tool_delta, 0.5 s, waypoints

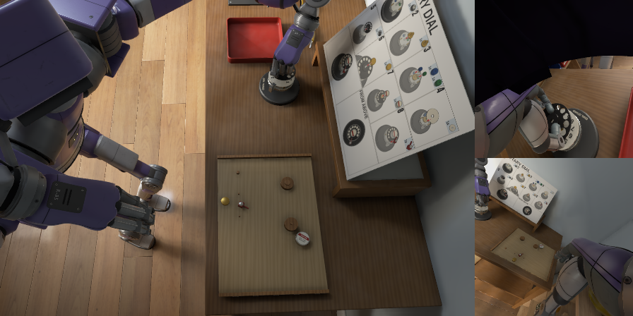R -188 530 136, 0 100 0, 100 0 -5, 96, tips 15 -12 123, 21 106 124, 4 106 125, -13 107 122. L 142 782 612, 1 100 -1, 54 0 84, 13, tips 17 -26 107, 18 -64 108, 6 -44 65, -10 -42 58. Base. Camera 1732, 2 92 40, 100 -2 0

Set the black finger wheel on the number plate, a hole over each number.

R500500500t500500500 L500500513500501500498t499500498i501504498m500500503r500500502 B500500500
